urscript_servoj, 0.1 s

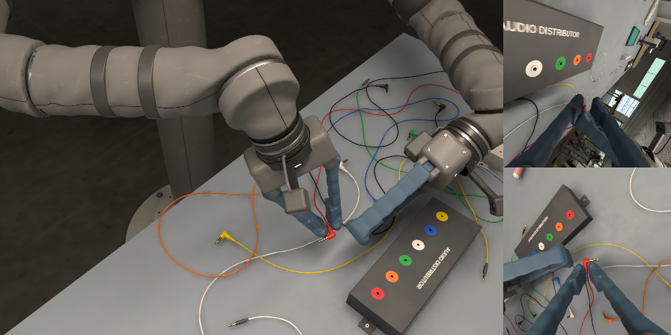R joints 76 15 -81 81 97 -81 93, 614 67 63, 20 36 -91, -5 -92 -38, 5. L joints 46 31 -39 73 125 -79 59, 649 101 72, 17 -87 -46, 31 -40 86, 13. Camera 923 -160 594, -62 23 -75, 36 93 0
servoj([1.3247, 0.2701, -1.4175, 1.4126, 1.7004, -1.4095, 1.6157]) # right
rq_move(245) # right
servoj([0.8038, 0.5493, -0.6745, 1.2704, 2.1860, -1.3783, 1.0357]) # left
rq_move(227) # left

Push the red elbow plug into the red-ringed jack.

servoj([1.2915, 0.3113, -1.3921, 1.4640, 1.6554, -1.3475, 1.5585]) # right
rq_move(255) # right
servoj([0.7994, 0.5438, -0.6775, 1.2774, 2.1732, -1.3655, 1.0380]) # left
